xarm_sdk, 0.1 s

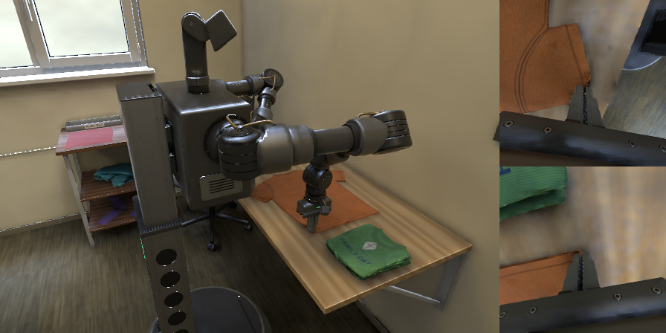R 381 -134 18, -2 0 -100, -100 0 2, 3. L 290 189 25, -1 0 -100, -100 0 1, 2. Base. Camera -176 -863 723, 36 82 -45, 91 -41 -1
right.set_servo_cartesian([380.7, -133.8, 17.8, 179.0, -0.1, -90.1])
right.set_gripper_position(26)
left.set_servo_cartesian([290.2, 188.6, 25.5, 179.4, -0.1, -90.2])
left.set_gripper_position(18)
base.move(0.0, 0.0, 0.0)

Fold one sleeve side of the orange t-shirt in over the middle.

right.set_servo_cartesian([381.4, -133.3, 23.7, 178.1, -0.1, -90.1])
right.set_gripper_position(0)
left.set_servo_cartesian([292.9, 188.5, 39.7, 178.7, -0.1, -90.3])
left.set_gripper_position(27)
base.move(0.1, 0.0, 0.0)
